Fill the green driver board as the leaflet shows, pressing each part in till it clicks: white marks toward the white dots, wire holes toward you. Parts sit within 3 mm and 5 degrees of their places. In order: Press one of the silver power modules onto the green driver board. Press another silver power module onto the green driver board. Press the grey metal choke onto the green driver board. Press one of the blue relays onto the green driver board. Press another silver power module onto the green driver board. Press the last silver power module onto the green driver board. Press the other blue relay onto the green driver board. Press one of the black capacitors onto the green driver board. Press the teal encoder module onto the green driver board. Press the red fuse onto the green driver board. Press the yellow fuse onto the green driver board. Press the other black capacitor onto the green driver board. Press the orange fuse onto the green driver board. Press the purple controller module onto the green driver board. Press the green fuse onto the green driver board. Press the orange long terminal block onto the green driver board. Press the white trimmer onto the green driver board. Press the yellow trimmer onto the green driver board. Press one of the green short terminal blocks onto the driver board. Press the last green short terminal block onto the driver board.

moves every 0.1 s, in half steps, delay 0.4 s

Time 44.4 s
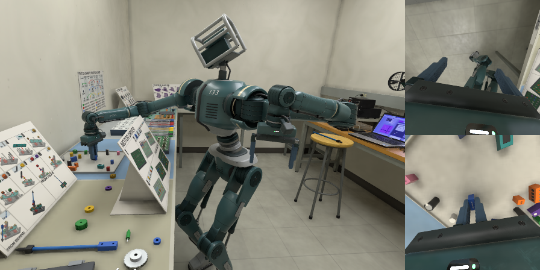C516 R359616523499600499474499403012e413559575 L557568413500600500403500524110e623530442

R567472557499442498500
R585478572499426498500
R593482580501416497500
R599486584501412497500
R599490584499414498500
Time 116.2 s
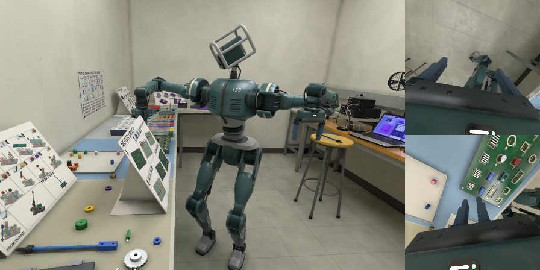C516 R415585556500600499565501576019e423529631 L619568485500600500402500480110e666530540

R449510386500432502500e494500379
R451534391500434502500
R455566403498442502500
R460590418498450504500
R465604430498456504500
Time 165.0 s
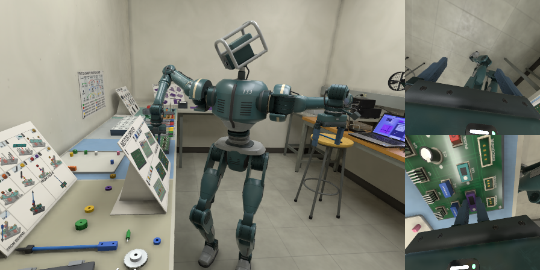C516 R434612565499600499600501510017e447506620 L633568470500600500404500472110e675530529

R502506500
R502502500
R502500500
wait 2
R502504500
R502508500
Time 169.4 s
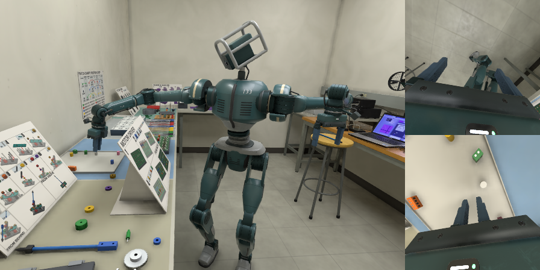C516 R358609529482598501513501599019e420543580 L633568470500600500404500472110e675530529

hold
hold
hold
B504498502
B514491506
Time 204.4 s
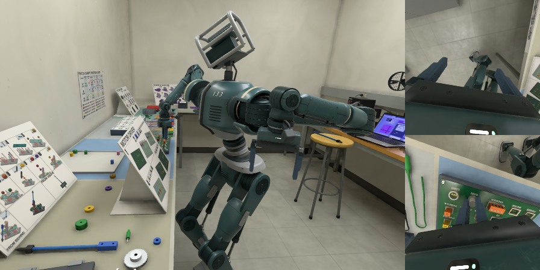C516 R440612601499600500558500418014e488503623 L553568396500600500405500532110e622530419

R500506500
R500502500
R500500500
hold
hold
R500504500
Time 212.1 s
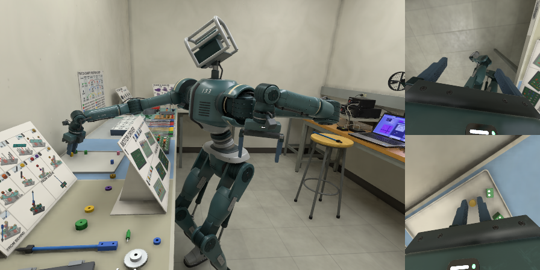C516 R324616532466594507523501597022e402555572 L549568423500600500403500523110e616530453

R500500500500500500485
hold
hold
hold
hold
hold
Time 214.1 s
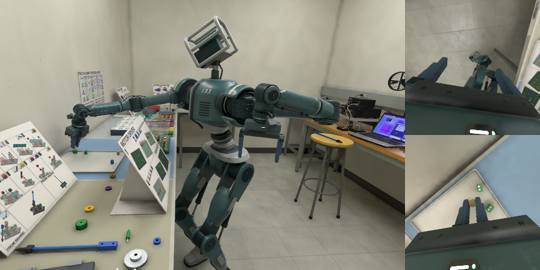C516 R330606536467594512537501593014e402552581 L549568423500600500403500523110e616530453

R611490582501578497500
R610492581501578497500
R613494582499578498500
R613496582500578500500
R610496579501578497500
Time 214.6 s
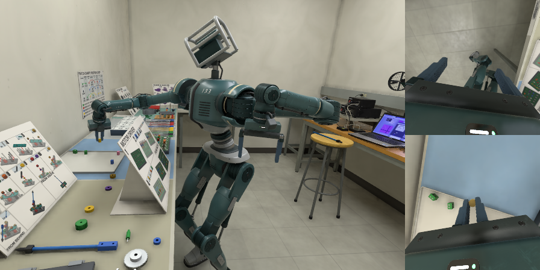C516 R357602556481594528586502551014e408552604 L549568423500600500403500523110e616530453

R611498578501578497500
R610500574499578498500
R611502576499580498500
R610502574499578498500
R610502574500578500500
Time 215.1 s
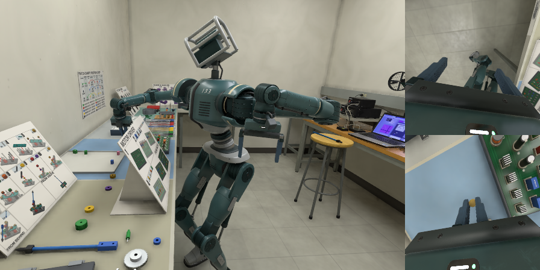C516 R386600577504594533599501483014e420544625 L549568423500600500403500523110e616530453

R609504572498578501500e603392530
R604506570498576501500e606406519
R593508561498568501500e596424507
R574510551499556498500e577446501
R550512534499536498500
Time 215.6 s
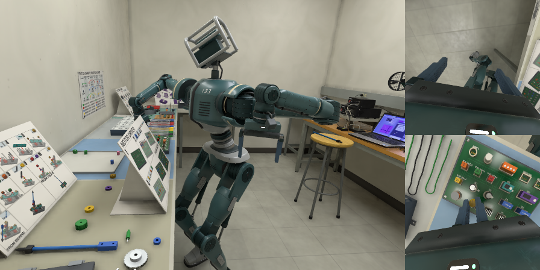C516 R416601597525594522564501423014e441518641 L549568423500600500403500523110e616530453

R531512521500520500500
R514508510502510499500
R506504504
R501502502
hold
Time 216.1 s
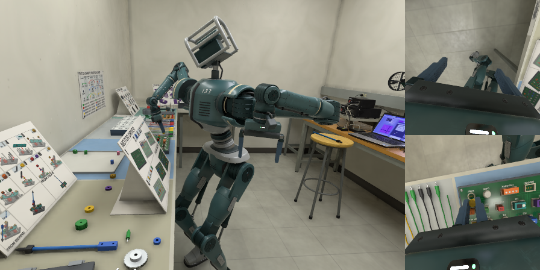C516 R438603611533594504514500401014e463500643 L549568423500600500403500523110e616530453

hold
R499508498
R499516496
R497522499
R498524501
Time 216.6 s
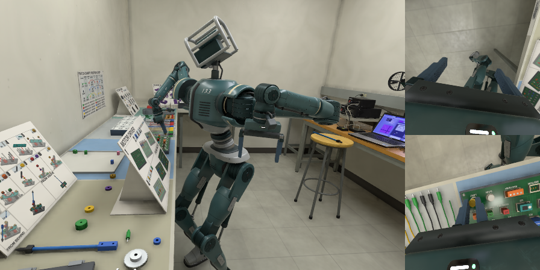C516 R440604613533594504509500400014e464499643 L549568423500600500403500523110e616530453

R500522500498500501500
R500514500
R500508500
R500506500
hold
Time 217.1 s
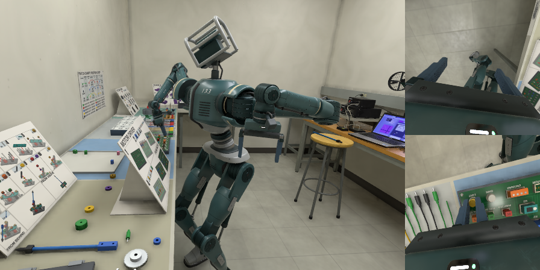C516 R440609612533594503509500400014e460502643 L549568423500600500403500523110e616530453

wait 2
R500502500
R500506500
R500508500
R500510500
hold
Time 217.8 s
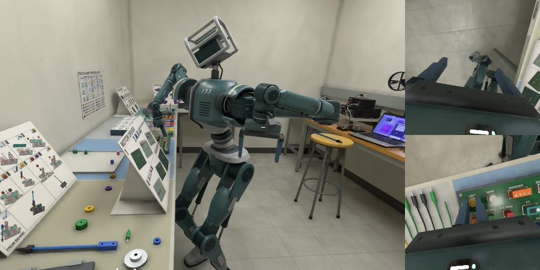C516 R440611612533594503510500400014e459503643 L549568423500600500403500523110e616530453

hold
R500506500
R500502500
R500500500
R500498500
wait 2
R500502500
R500506500
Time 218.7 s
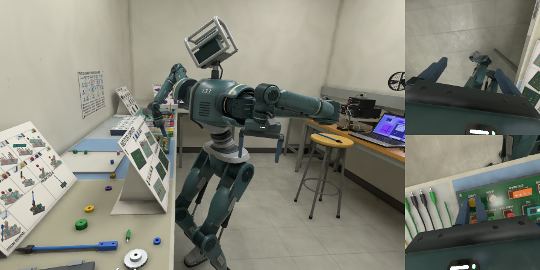C516 R440611612533594503510500400014e459503643 L549568423500600500403500523110e616530453

hold
R500504500500500500515
R500502500500500500507
hold
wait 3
R500494500
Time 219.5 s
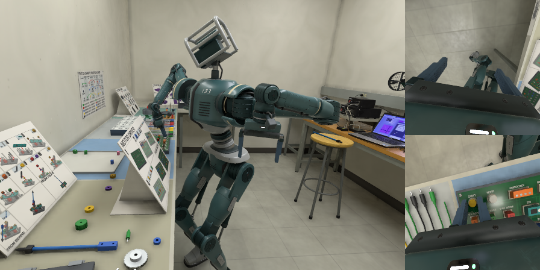C516 R440612612533594503510500400021e458503643 L549568423500600500403500523110e616530453

R500488500
R499480498
R497478499500498500500
R485480501500492500500
R468484500500484500500
R439488500500470500500e474528505
R411492499500456500500
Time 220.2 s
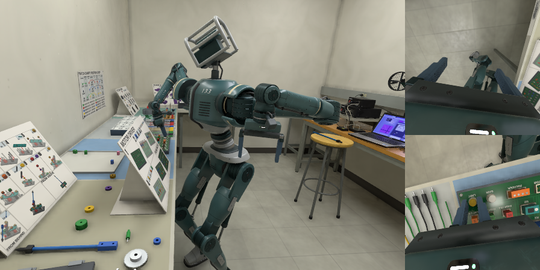C516 R440610612533594503510500400021e460502643 L549568423500600500403500523110e616530453

R389494498500446500500
R379496497500440500500
R373498499500436500500
R373500499500436500500
R370502498500436500500
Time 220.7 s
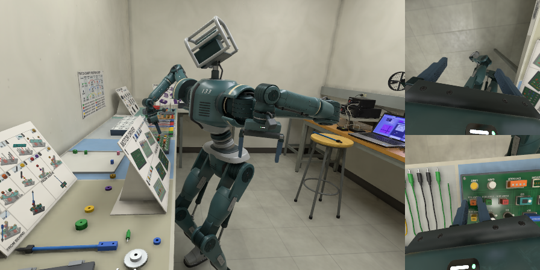C516 R427605612531594510531500405021e455506643 L549568423500600500403500523110e615531453

R368504497501434502500
R370506496501436502500
R369506494501436502500
R369508494501434502500
R367510495501434502500
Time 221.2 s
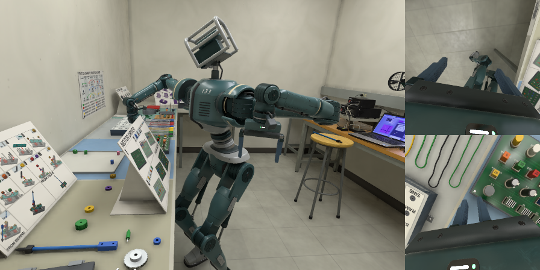C516 R394604612521594526578499437021e437523640 L549568423500600500403500523110e616531453

R365510494501434502500e449550437
R366510493501434504500e449540431
R382510494501442504500
R403514495501452504500
R431512496501466504500
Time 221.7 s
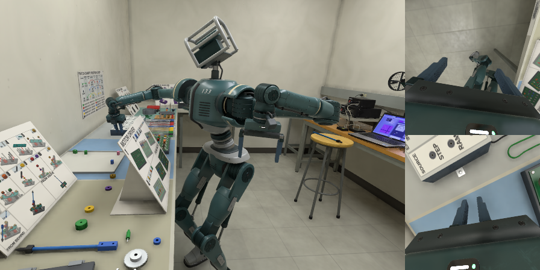C516 R359606611503594533600500492021e422542628 L549568423500600500403500523110e616531453

R460512499501480504500
R479508501
R492504501501496502500
hold
R498500501
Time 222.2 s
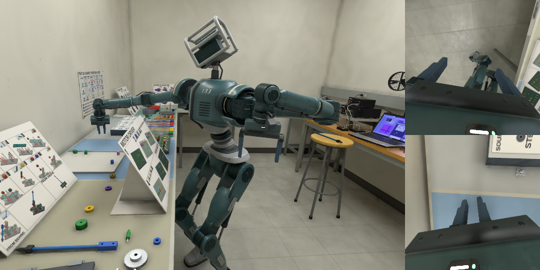C516 R332609610488594530593500537021e411550611 L549568423500600500403500523110e616530453

hold
hold
hold
B499499502
B494496509
B487490520
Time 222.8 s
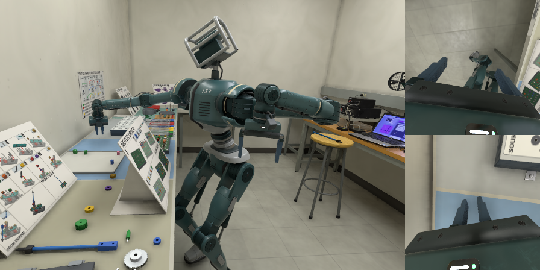C516 R329611610485594530591501542021e410551609 L549568423500600500403500523110e616530453

B480484531
B474479540
B469474548
B465470556
B461466564
B459464568
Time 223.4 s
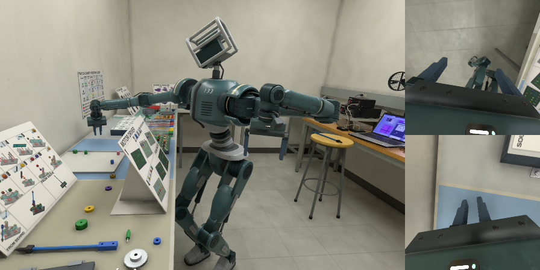C516 R327610606484594529589501546021e408551609 L557568431500600500402500518110e621530464

B456461572
B454460574
B453459575
B455460574
B457461572
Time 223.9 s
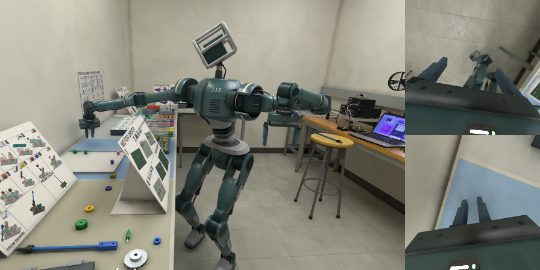C516 R321610588478594525577501564021e399551608 L583568466500600500400500496110e639530512

B459464568
B461467562
B465470556
B470474548
B476480539
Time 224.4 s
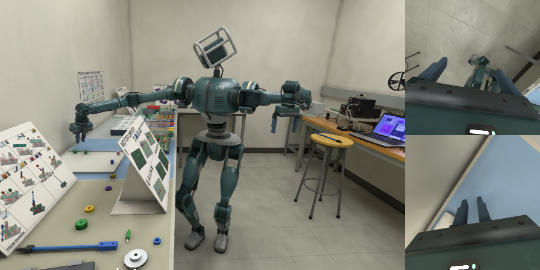C516 R319610563472594518556501583021e389551604 L604568518500600500405500469110e646530577

B482485529
B488490519
B494496510
hold
hold
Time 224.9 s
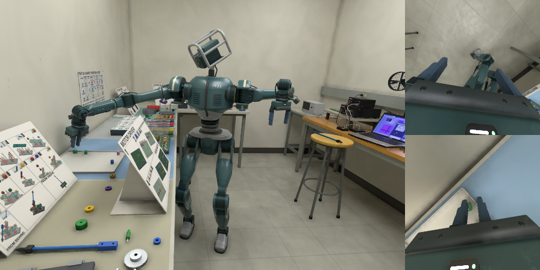C516 R322611546469594512539501592021e382551600 L610568557500600500413500451110e639530624

hold
hold
hold
hold
R499506502
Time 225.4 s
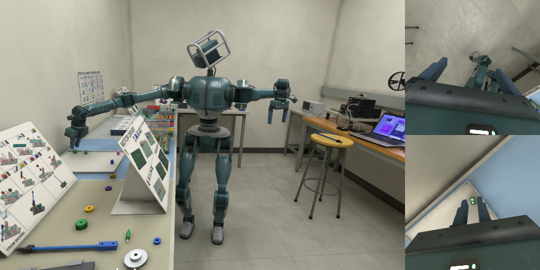C516 R323610542468594511536501593021e382551598 L611568564500600500415500448110e637530632

R497514501
R498522499
R500524500
R502518501
R500512500
hold
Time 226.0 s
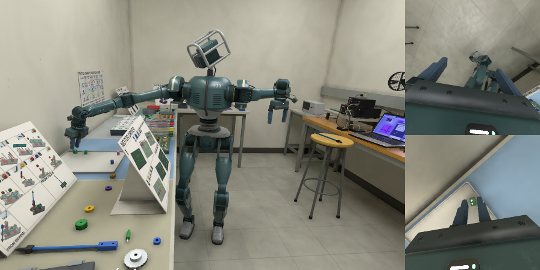C516 R323612543468594511536501593021e382551598 L611568564500600500415500448110e637530632

hold
hold
R500498500500502500485
hold
R500500500
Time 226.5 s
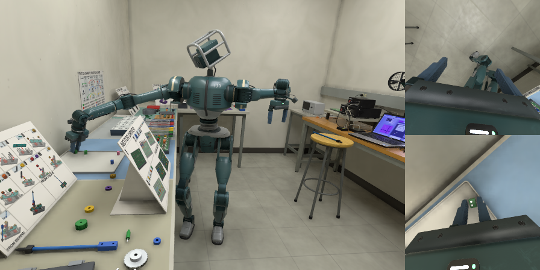C516 R323616542468594511536501593021e382553597 L611568564500600500415500448110e637530632

hold
hold
hold
hold
hold
R500488500
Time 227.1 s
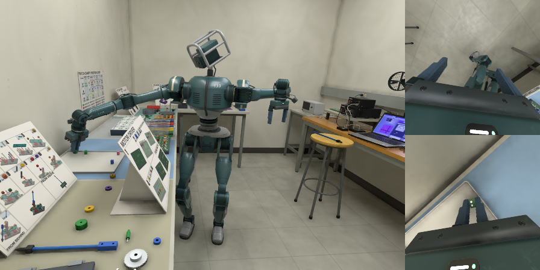C516 R323616543468594511536501593013e382553597 L611568564500600500415500448110e637530632

R504474502
R513458504500504500500
R531450508500508500500
R558454517500516500500
R585462525500524500500
R607468531501530498500
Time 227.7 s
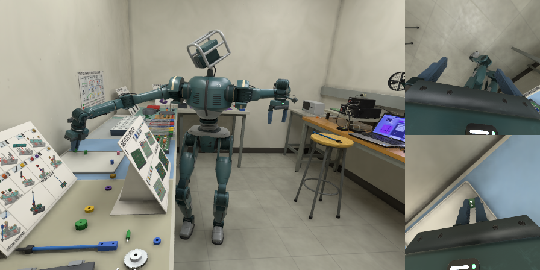C516 R323613543468594511536501593013e382552598 L611568564500600500415500448110e637530632

R620472536501532498500
R627476536501534498500
R629480536501534498500
R628486535502534496500
R628488535502534496500
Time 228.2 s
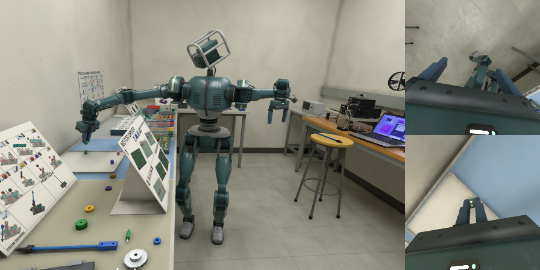C516 R338603546469594515549502587013e378546610 L611568564500600500415500448110e637530632

R627492536501536498500
R625494536501536498500
R628498535501534498500
R630502534501534498500
R628506533501534498500
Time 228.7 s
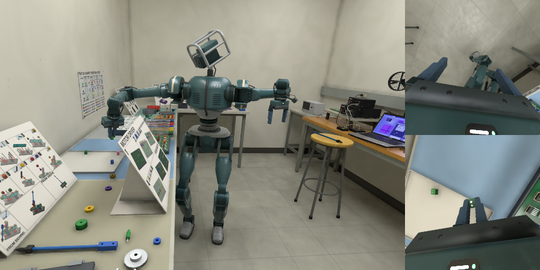C516 R375597556477594524574501567013e377543617 L611568564500600500415500448110e637530632

R628508533501534498500e510524460
R628512533501534498500e510512452
R627514532501534498500e516518443
R615518529501530498500e519522442
R595522524501526498500e520524450
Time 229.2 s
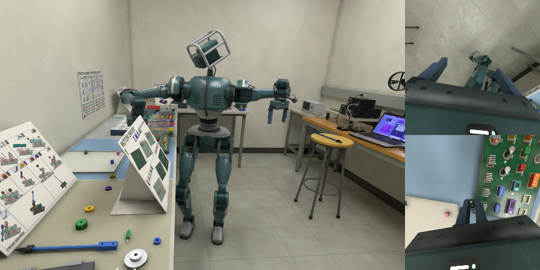C516 R408596565486595529591501541013e378548613 L611568564500600500415500448110e637530632

R566528516501518498500
R538530509501510498500
R518522504
R506510501
R502504501
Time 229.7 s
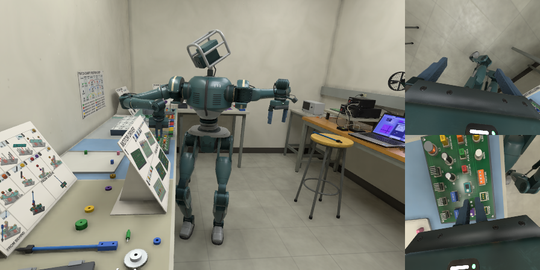C516 R439600573495594533599500514013e382553599 L611568564500600500415500448110e637531632

hold
hold
hold
R500514500500502500500
R499528502
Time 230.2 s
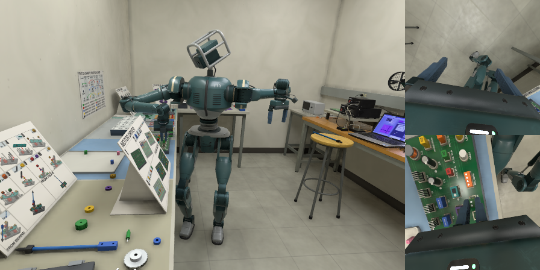C516 R444605574498594533600499509013e383556597 L611568564500600500415500448110e637531632

R499528502
R500516500
R501508498
R500506500
hold
